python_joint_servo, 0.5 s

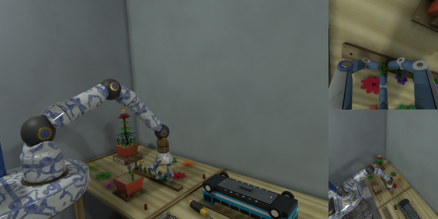R joints -5 64 -21 82 31 39 -110, 586 -87 29, 0 -1 -100, 17 99 -1, 24, tips 0 -20 132, 17 10 132, -17 10 132. Torso joints 577. Base. Camera -190 -902 599, 69 70 -18, 70 -71 -6
arm.servo_j([-0.079, 1.124, -0.368, 1.437, 0.533, 0.678, -1.918])
arm.gripper.move(0.024)
arm.move_thumb(0.000, -0.020, 0.132)
arm.move_index(0.017, 0.010, 0.132)
arm.move_middle(-0.017, 0.010, 0.132)
torso.move(0.577)
base.move(0.000, 0.000, 0.000)

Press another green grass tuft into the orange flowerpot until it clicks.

arm.servo_j([-0.076, 1.136, -0.362, 1.433, 0.535, 0.667, -1.918])
arm.gripper.move(0.012)
arm.move_thumb(0.000, -0.014, 0.132)
arm.move_index(0.012, 0.007, 0.132)
arm.move_middle(-0.011, 0.006, 0.133)
